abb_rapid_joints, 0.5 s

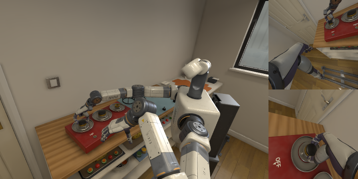R joints 85 -3 -82 38 64 -57 27, 756 58 115, 0 0 -100, 95 32 0, 49, tips 14 14 124, 24 78 125, 7 78 125, -10 43 56, -22 42 51. L joints 104 82 -69 136 87 -91 53, 400 301 291, 0 0 -100, -100 0 0, 96, tips 15 12 123, 21 -106 124, 4 -106 125, -13 -107 122, -28 -104 102. Torso joints 693. Base. Camera 255 729 754, 18 -89 -42, -97 -22 6
T_ROB_R: MoveAbsJ [84.9,-3.4,-81.8,38.1,64.4,-57.3,27.1], vmax, fine, tool0;
T_ROB_R: g_MoveTo 49.5;
T_ROB_R: Set_thumb [14.3,13.5,124.4];
T_ROB_R: Set_index [24.0,77.5,125.3];
T_ROB_R: Set_middle [6.9,78.5,125.3];
T_ROB_R: Set_ring [-10.3,42.7,55.6];
T_ROB_R: Set_little [-22.0,41.7,50.7];
T_ROB_L: MoveAbsJ [104.4,82.1,-69.1,135.7,86.8,-91.1,53.1], vmax, fine, tool0;
T_ROB_L: g_MoveTo 96.0;
T_ROB_L: Set_thumb [15.1,12.0,123.1];
T_ROB_L: Set_index [21.1,-105.7,124.2];
T_ROB_L: Set_middle [4.0,-106.2,125.3];
T_ROB_L: Set_ring [-12.5,-106.9,121.5];
T_ROB_L: Set_little [-28.1,-104.4,102.2];
Set_torso [693.3];
Set_base [0.0,0.0,0.0];

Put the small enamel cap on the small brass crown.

T_ROB_R: MoveAbsJ [87.5,12.3,-83.6,63.4,61.4,-65.3,42.0], vmax, fine, tool0;
T_ROB_R: g_MoveTo 63.2;
T_ROB_R: Set_thumb [15.1,8.1,124.5];
T_ROB_R: Set_index [24.0,85.6,125.3];
T_ROB_R: Set_middle [6.9,86.1,125.3];
T_ROB_R: Set_ring [-10.3,40.4,63.2];
T_ROB_R: Set_little [-22.1,40.4,57.2];
T_ROB_L: MoveAbsJ [104.6,81.9,-68.9,135.5,87.0,-91.4,53.1], vmax, fine, tool0;
Set_torso [691.6];
Set_base [0.1,0.1,0.0];
